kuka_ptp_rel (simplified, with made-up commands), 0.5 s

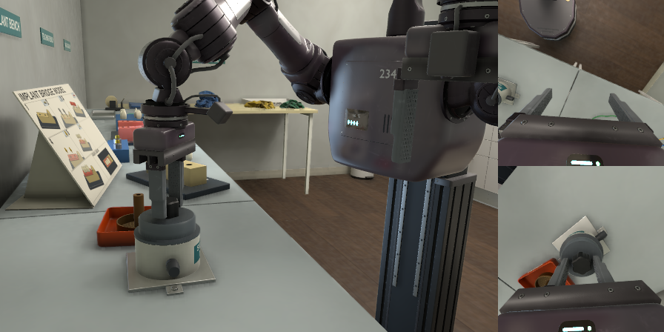R joints 127 -3 -136 71 -55 50 -144, 572 -18 106, 0 0 -100, 77 63 0, 46. L joints -14 142 22 100 -78 49 123, 449 352 230, 0 0 -100, 0 100 0, 110. Torso joints 625. Base. Camera 829 548 310, -57 -79 -23, -81 58 2

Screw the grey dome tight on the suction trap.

R: PTP_REL {A1 0.17, A2 0.16, A3 -0.01, A4 0.42, A5 0.45, A6 -0.33, A7 -0.73}
R: GRIP(5.9)
